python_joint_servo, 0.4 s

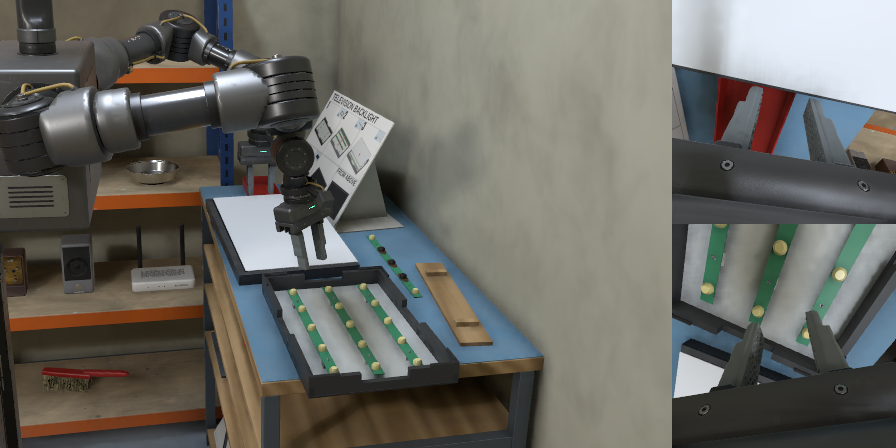R joints 102 8 -111 100 -72 -3 53, 530 -74 916, 19 -4 -98, -77 -62 -13, 40. L joints 106 56 -125 97 -71 4 -135, 493 479 888, -1 7 -100, -99 -10 0, 40. Torso joints 721. Camera 263 -1584 1519, 19 93 -33, 98 -19 3
right.servo_j([1.780, 0.134, -1.933, 1.749, -1.248, -0.048, 0.931])
right.gripper.move(0.040)
left.servo_j([1.857, 0.979, -2.174, 1.685, -1.240, 0.069, -2.362])
left.gripper.move(0.040)
torso.move(0.721)

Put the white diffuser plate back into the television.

right.servo_j([1.771, 0.004, -1.938, 1.537, -1.205, 0.121, 1.147])
left.servo_j([1.853, 0.977, -2.174, 1.683, -1.237, 0.069, -2.363])
torso.move(0.722)
